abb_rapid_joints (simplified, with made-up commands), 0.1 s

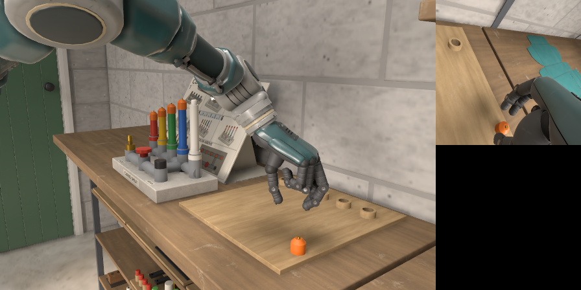R joints 64 147 -92 104 -112 68 -84, -45 -696 91, 1 0 -100, -61 -80 0, 34, tips 15 22 124, 24 71 126, 6 71 125, -10 40 66, -21 39 60. Torso joints 625. Base. Camera -563 -398 322, 93 -29 -23, -30 -95 0
MoveAbsJ [64.1,147.0,-91.9,104.2,-111.8,68.0,-84.1], v10, fine, tool0;
g_MoveTo 34.3;
Set_thumb [15.1,21.9,123.8];
Set_index [24.1,71.2,125.7];
Set_middle [6.2,71.3,125.1];
Set_ring [-10.0,40.3,65.7];
Set_little [-21.0,39.1,59.6];
Set_torso [625.2];
Set_base [0.0,0.0,0.0];

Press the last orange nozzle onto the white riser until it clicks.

MoveAbsJ [53.9,147.1,-96.8,104.4,-108.4,57.6,-78.8], v500, fine, tool0;
g_MoveTo 34.5;
Set_thumb [14.7,21.6,123.8];
Set_index [24.6,70.9,125.7];
Set_middle [6.2,71.0,125.1];
Set_ring [-10.1,40.1,65.8];
Set_little [-20.7,39.1,59.8];
Set_base [-0.1,0.0,0.0];
